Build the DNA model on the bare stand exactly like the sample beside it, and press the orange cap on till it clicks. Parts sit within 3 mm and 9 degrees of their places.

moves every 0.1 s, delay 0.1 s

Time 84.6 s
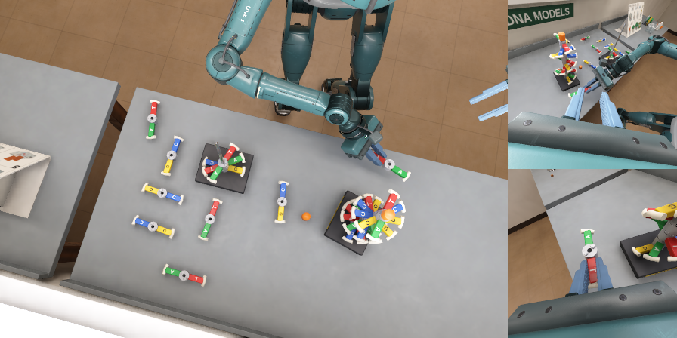C578 R589749308565561455444500417015e486714360 L622688322423557472465500594030e699706383

R454474502
R454475502
R454475502
R454475502501502500500
R453475502501506500500e472484529
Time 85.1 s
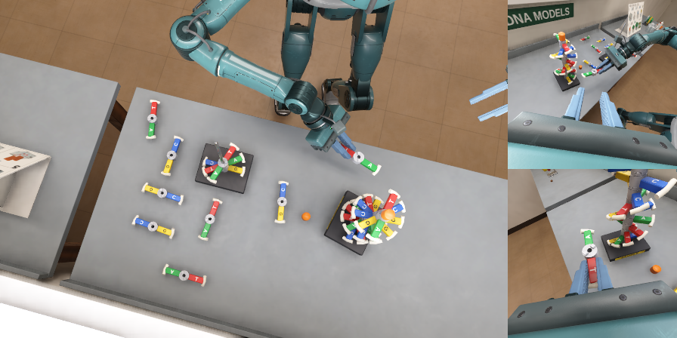C578 R561734310565562455443501418015e463702375 L622688322423557472465500594030e699706383

R452475500500512500500e473483531
R451475500500516500500
R452475500500517500500
R451475500500517500500
R451475500500517501500
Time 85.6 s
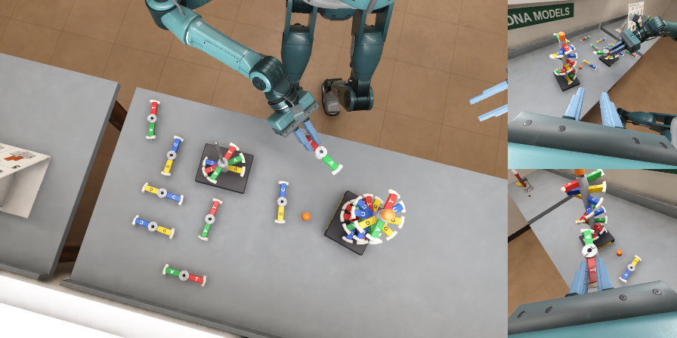C578 R535720310550561439423501437015e451695392 L622688322423557472465500594030e699706383

R451475500500517501500
R450475500500518500500
R450476501500518500500
R451476501500517500500
R450477501500517500500
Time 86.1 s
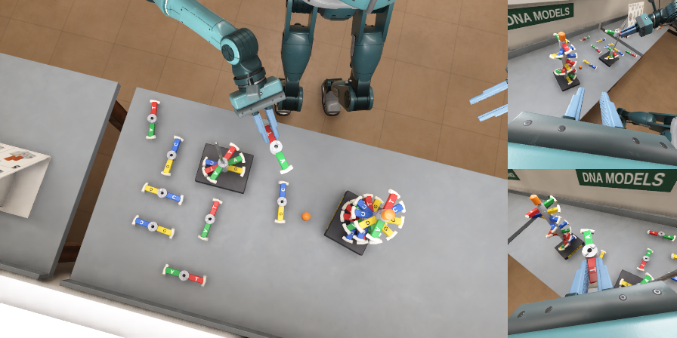C578 R509707311528562427407500464015e446692406 L622688322423557472465500594030e699706383

R449477501500517500500
R450479502500517500500
R456483502500515500500
R465491501500512500500
R479503501500507501500
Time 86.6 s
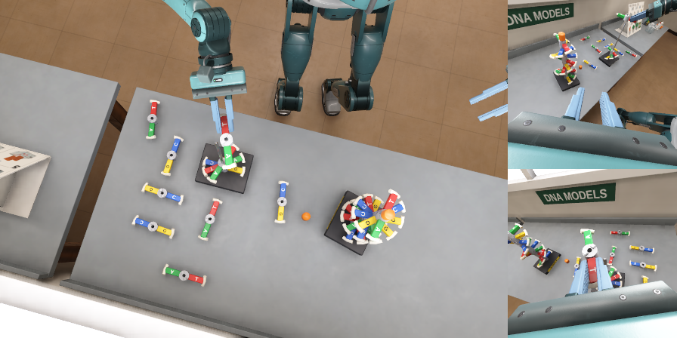C578 R484697312507562422400501492015e444691414 L622688322423557472465500594030e699706383

R490509500
R497507500
R500502500500500500500
hold
hold
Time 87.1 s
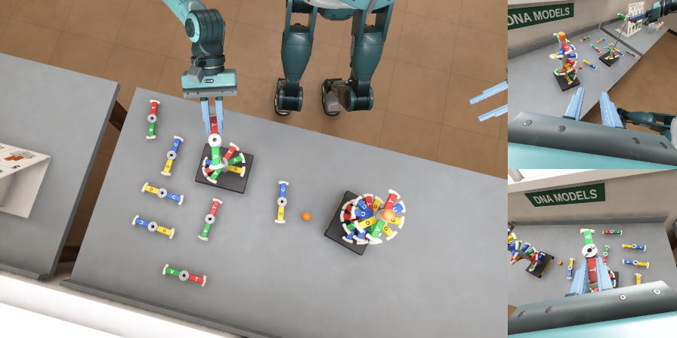C578 R482700312504562422400500494015e444691416 L622688322423557472465500594030e699706383

R500501500
R500503500
R501505501
R501506501
R500506500
R500506500
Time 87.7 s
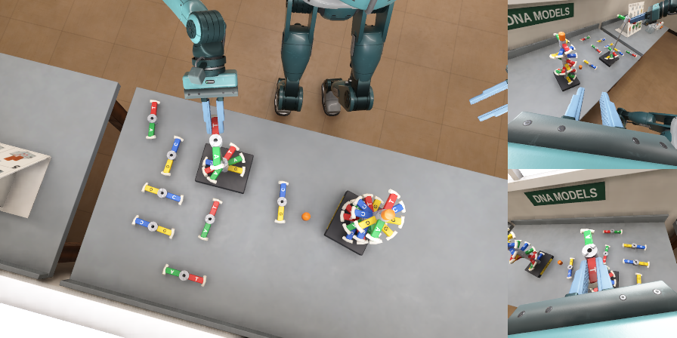C578 R482702313504562422400500494015e444692417 L622688322423557472465500594030e699706383

R500506500
R500505500
R500504500
R500503500
hold
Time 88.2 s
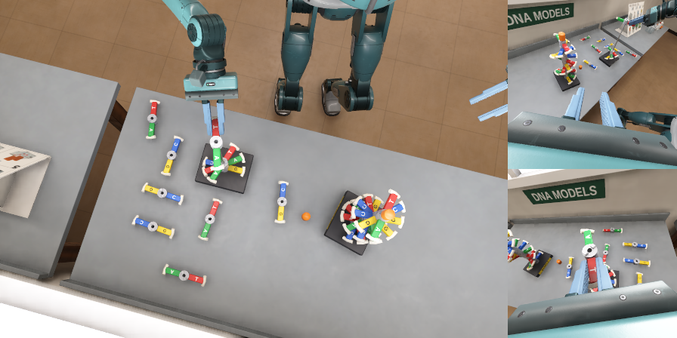C578 R482704313504562422400500494015e444692418 L622688322423557472465500594030e699706383

hold
R500517500
R500534500
R500542500
R500540500
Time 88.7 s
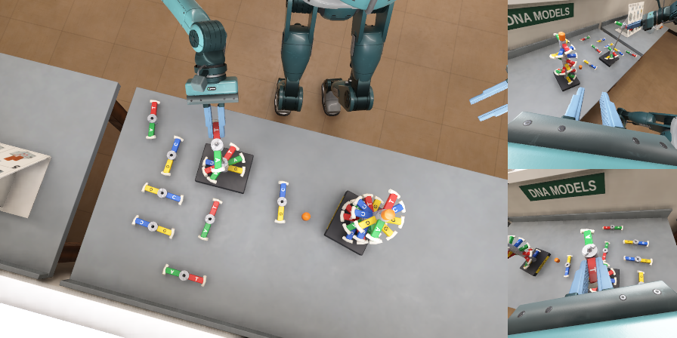C578 R482712313504562422400500494015e444692420 L622688322423557472465500594030e699706383

R501540500
R501540500
R500540500
R500541500
R500540500
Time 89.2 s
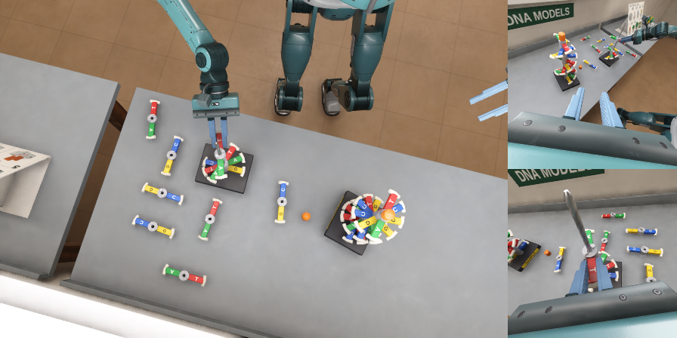C578 R482736313505562421400500494015e444694421 L622688322423557472465500594030e699706383

R501538500
R500527500
R500516500
R500508500
R500505500
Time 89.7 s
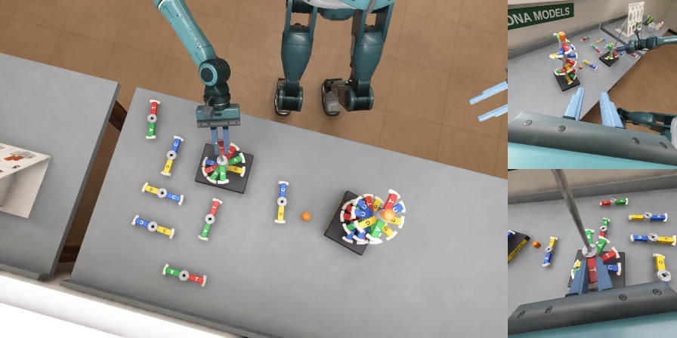C578 R482750313505562422400500494015e444696419 L622688322423557472465500594030e699706383

R500504500
R500503500
hold
hold
R500500500500500500500
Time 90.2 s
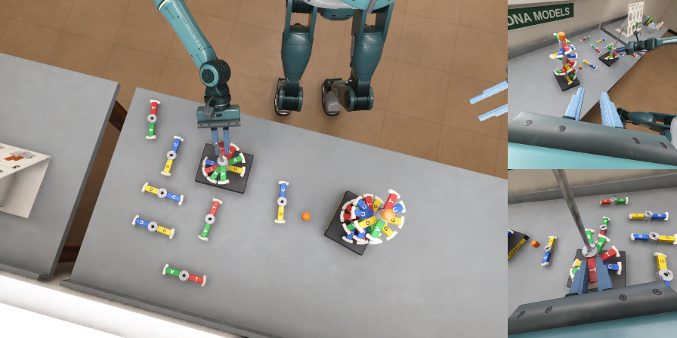C578 R482751313504561421400500494015e444696418 L622688322423557472465500594030e699706383

hold
hold
hold
R500500499500500500518
hold
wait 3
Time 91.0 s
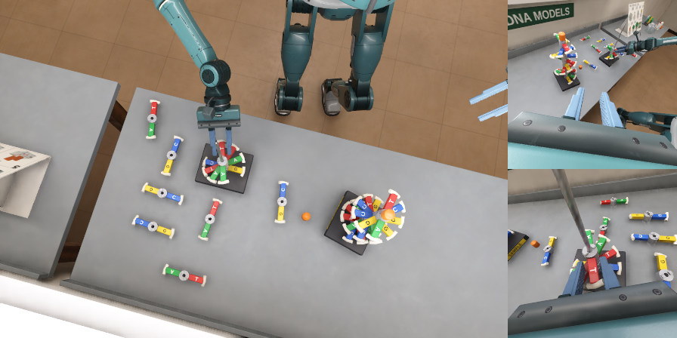C578 R482751313504561421400500494033e444696418 L622688322423557472465500594030e699706383

hold
R500497505
R499489517501500500500
R499480528501498500500
R500473532502492500500
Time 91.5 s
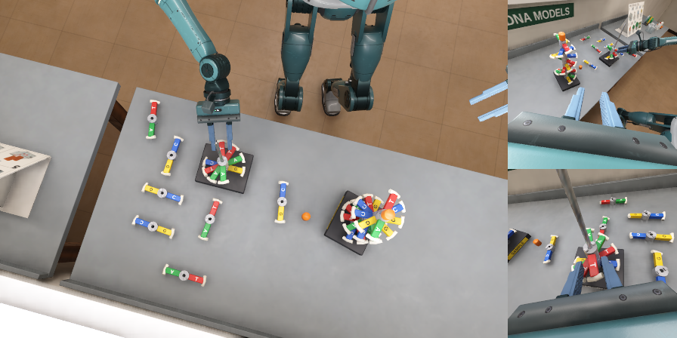C578 R482748318505562422400500494033e444695421 L622688322423557472465500594030e699706383

R503469526502487500500
R507463512502484500500
R512459501503482500500
R513459496503481501500
R514458495502481501500
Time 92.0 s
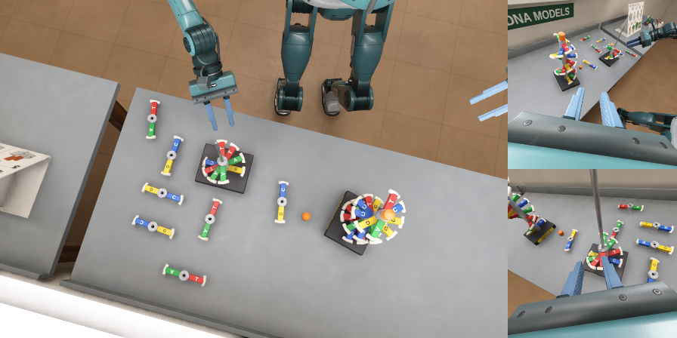C578 R486727325526566429406500465033e444688434 L622688322423557472465500594030e699706383

R515458495502482501500
R515458495503482501500
R514459495503482501500
R513460495502482501500
R512461495501483502500
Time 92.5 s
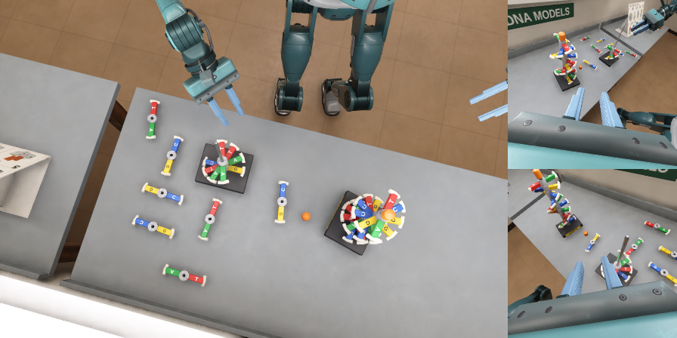C578 R493707323545569443421501439033e443692423 L622688322423557472465500594030e699706383

R510466496501485502500
R508474497502489501500
R505483498501493501500e506497481
R502492499e503496493
R500498499500499500500
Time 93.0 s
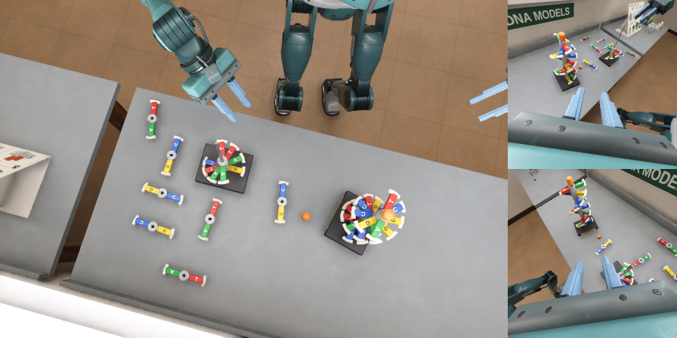C578 R497692321554571455436500423033e446693406 L622688322423557472465500594030e699706383

hold
hold
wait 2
B502498500
B505494500
R500501500 B509488500
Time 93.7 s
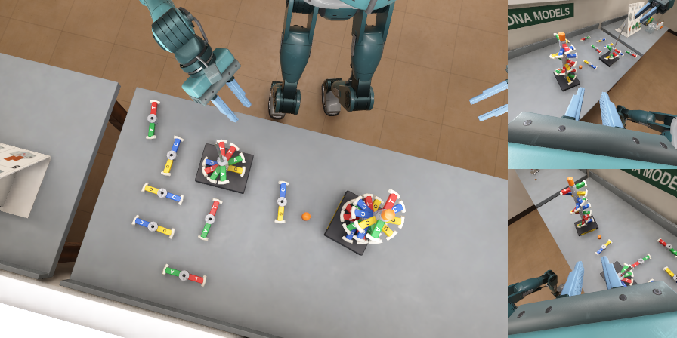C578 R496692320554571455436500423033e445692405 L622688321423557472465500594030e698706382

L499500499 B513483500
B517478500
B521474499
B524470499
B526467500
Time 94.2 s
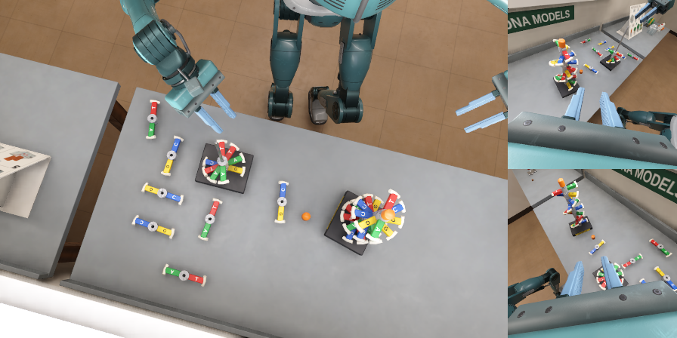C578 R485692312554571455436500423033e433692396 L611688313423557472466500594030e686706372

B527465500
B528464500
B529463499
B529463499
B529464500
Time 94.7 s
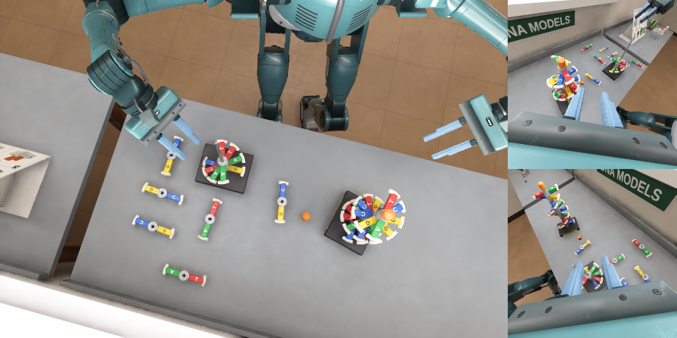C578 R468692298554571455436500423033e417692384 L593688299423557472466500594030e670706360

B527466500
B525468500
B522471499
B520475500
B516480500
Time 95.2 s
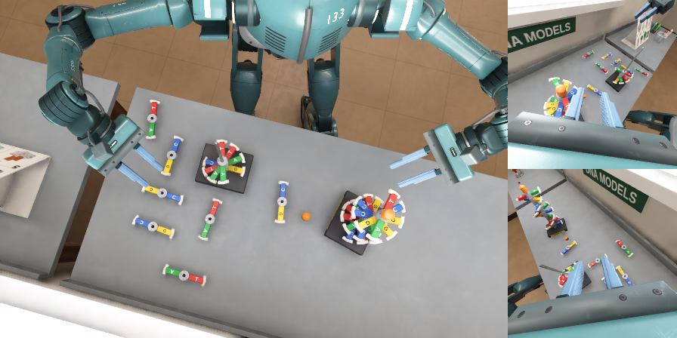C578 R450693284554571455436500424033e399692370 L575688285423557472466500594030e652706346

B513484500
B509489500
B504495500
hold
hold
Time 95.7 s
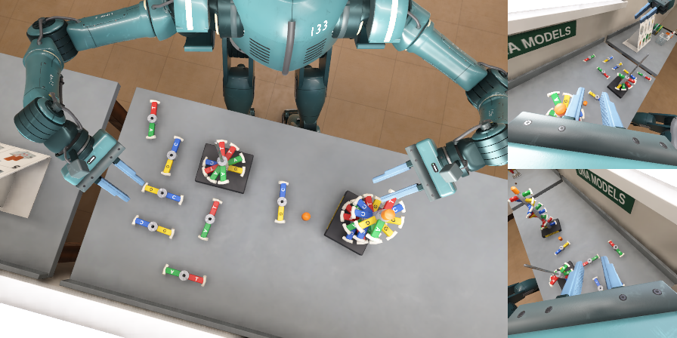C578 R442693278554571455436501423033e391692364 L567688279423557472466500594030e644706340

hold
hold
hold
R501502500500499500500
R506511501501493501500
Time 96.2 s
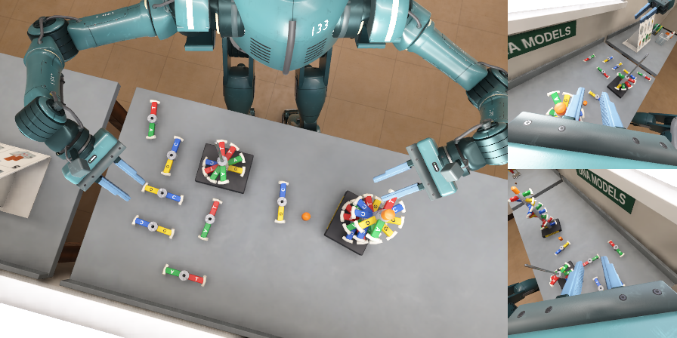C578 R442692278554571455436500424033e392692364 L567688279423557472466500594030e645706340

R511520502501486502500
R514525503501482502500
R514525503502482502500
R514525503502482503500
R514526502501482503500
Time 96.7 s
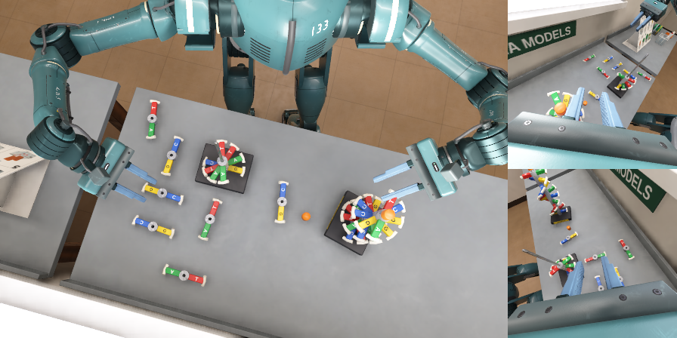C578 R448702280561573470455501410033e393694360 L567688279423557472466500594030e645706340

R513526502500482503500
R512526503501482503500
R512525503501482503500
R513525502500482502500
R512525501500482502500
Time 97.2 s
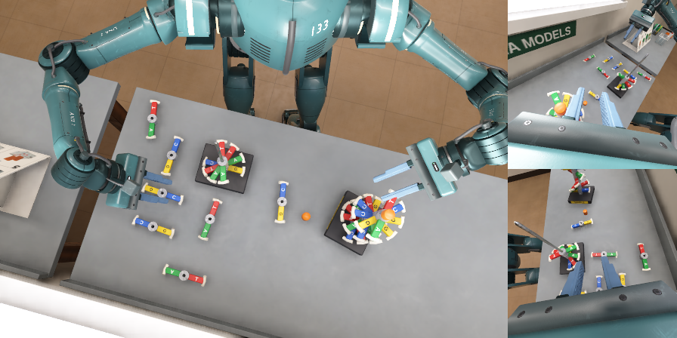C578 R455716281563577493488501401033e396699351 L567688279423557472466500594030e645706340

R511525501500482503500
R511525501500482503500
R511525501499482503500
R511526500499482503500
R511525498499482503500
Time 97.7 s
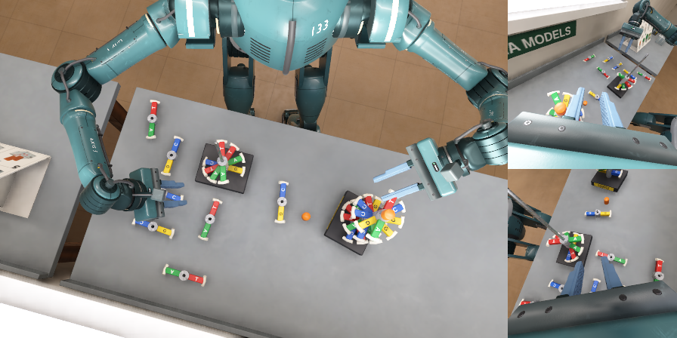C578 R461731281558580515525500403033e404705340 L567688279423557472466500594030e645706340

R510525497499483503500e516505480
R510525496499483503500e516504482
R509524493498482503500
R508523491498482502500
R506522488498482502500
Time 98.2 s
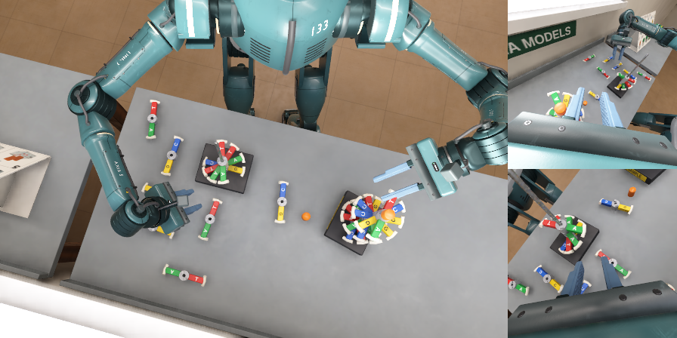C578 R466743280547583530553501415033e411707331 L567688279423557472466500594030e645706340

R505521485498483503500
R504519481498483502500
R502517479498482502500
R500515478497482502500
R500514477497482502500
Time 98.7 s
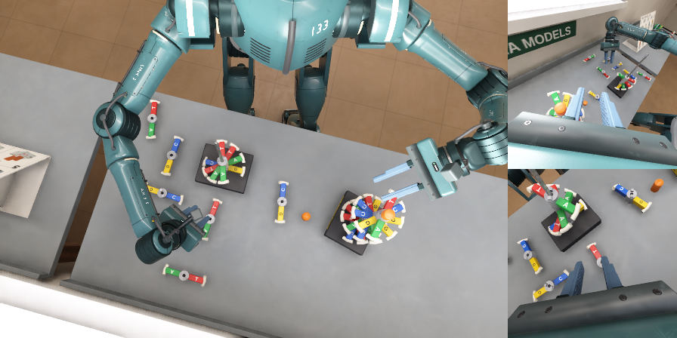C578 R468755270530586541580501440033e430708317 L567688279423557472466500594030e645706340

R500515477497482502500
R500516478497483501500
R500516484498488501500
R500515490498493501500
R499510495
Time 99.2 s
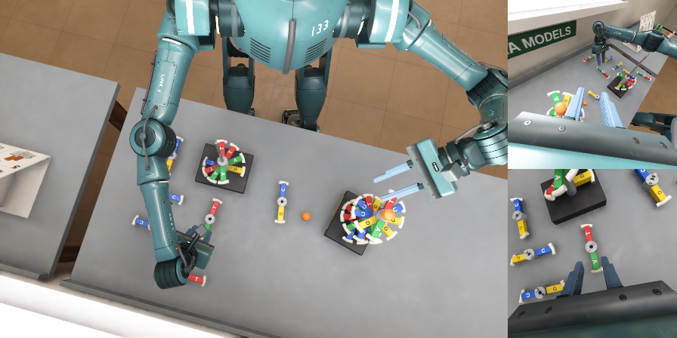C578 R468762260517588545593501463033e448706309 L567688279423557472466500594030e645706340

R499505498
hold
hold
R502511505500500500497
R504521510
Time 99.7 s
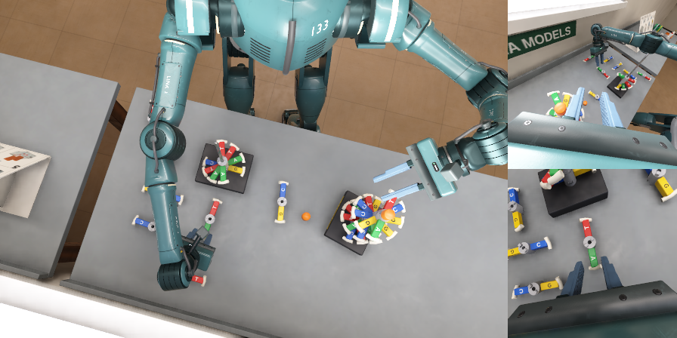C578 R468765258516588544594501465033e452707308 L567688279423557472466500594030e645706340

R504524511
R503519509
R502514506
R502510504
hold
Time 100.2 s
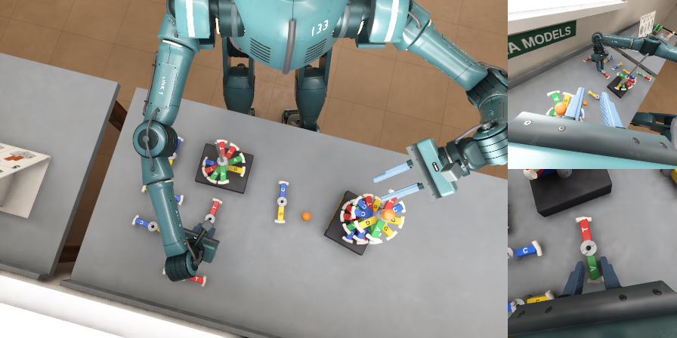C578 R470775263516588544594501465030e446713311 L567688279423557472466500594030e645706340

hold
hold
R500500500500500500470
hold
hold
hold
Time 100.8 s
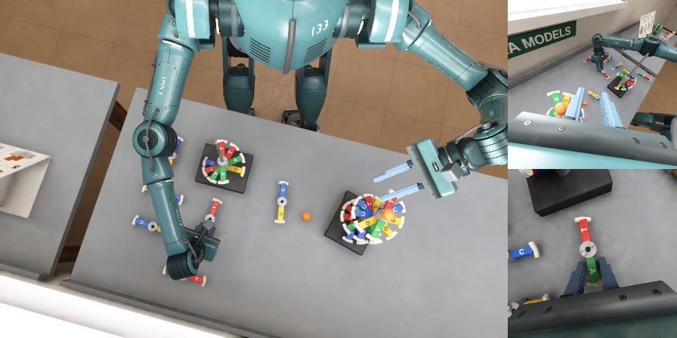C578 R470776264516588544594501465021e446714312 L567688279423557472466500594030e645706340

hold
hold
R500491500500501500500 L493503500500500500503
R500476500 L480508500500501500500
R500467500500505499500 L467512500
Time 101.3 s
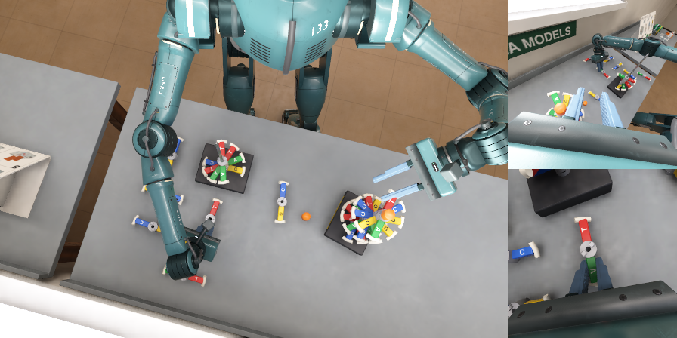C578 R470775264516588544594501465015e445713312 L566689279423557472466500594033e644706340

R502470501500513499500 L460515500500501499500
R504474502501518500500 L457516500500502499500
R506476505501518500500 L456516500500502499500
R507476508500518500500 L456517499501502499500
R507477509500519500500 L456517500
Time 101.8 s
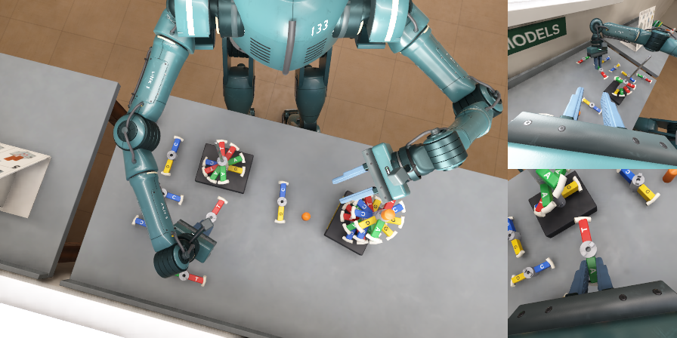C578 R472759265527588538581501442015e432709316 L543698279423559475469500595033e633710328

R507477509501519499500 L456517500500501499500
R507477509501519499500 L457517500500502499500
R507477509500518500500 L457517499500502499500
R507477509500518500500 L457517499
R507478509500519500500 L457517500500501500500
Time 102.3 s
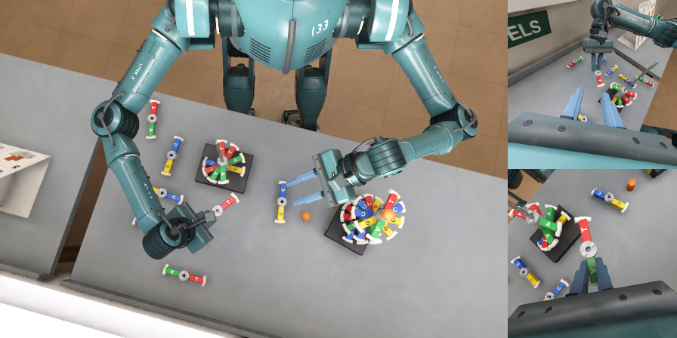C578 R476747269537588528559500419015e423707321 L522706279423560478472499596033e622713320

R506477508500519499500 L457518500500502499500
R506478508501518499500 L460517500500502499500
R506480507501516500500 L467515500
R504485505500512500500 L476515500500501500500
R502493502 L485515500
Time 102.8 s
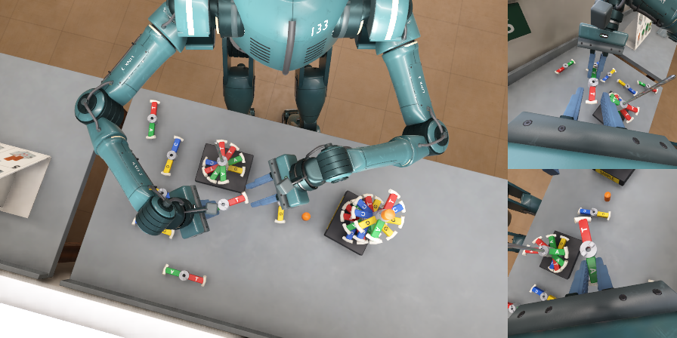C578 R479735274545588513527500404015e414704327 L499716279424561480474500597033e604716312

L493511499
L498505500
hold
hold
hold
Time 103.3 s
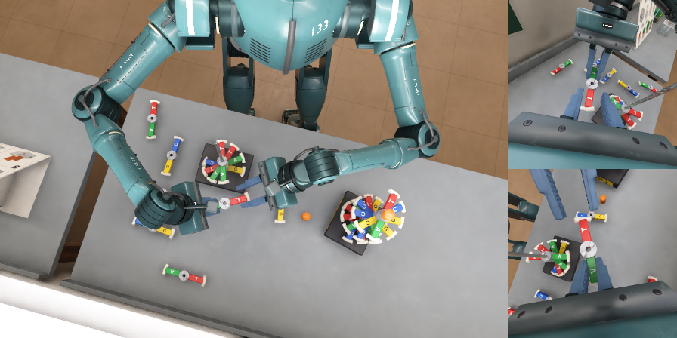C578 R480734274546588512525500403015e414704328 L496720279423561480475500597033e603718312

L495510499500500500497
L491521497
L490524497500500499500
L492519497
L494514499
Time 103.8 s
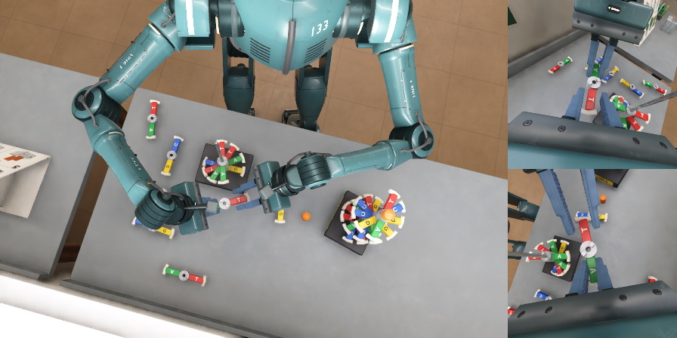C578 R480734274545588512525500403015e414704328 L493727278424562480475500597030e601721313

L496509499
L498504499
hold
L500500500
L500500500500500500470
hold
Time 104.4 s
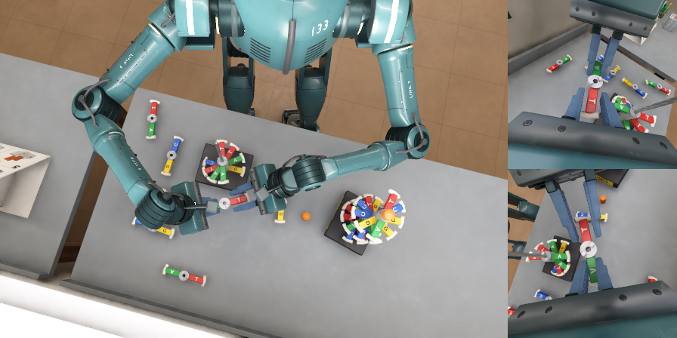C578 R480734274546588512525500403015e414704328 L491731277424562480475500597028e599723313

hold
hold
hold
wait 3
R500500501500500500515
hold
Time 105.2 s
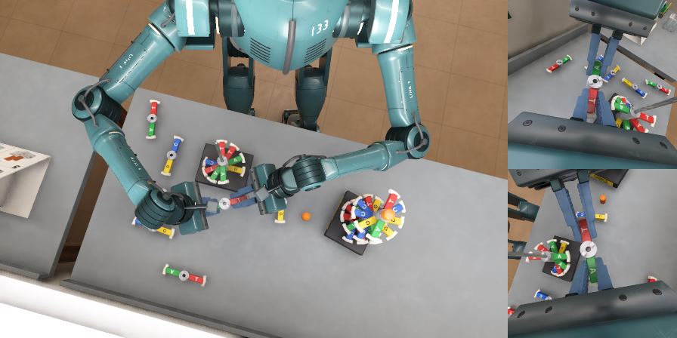C578 R480734274546588512525500403018e414704328 L491731277424562480475500597015e599723313

hold
hold
R494494498
R482485495
R471479492501503499500
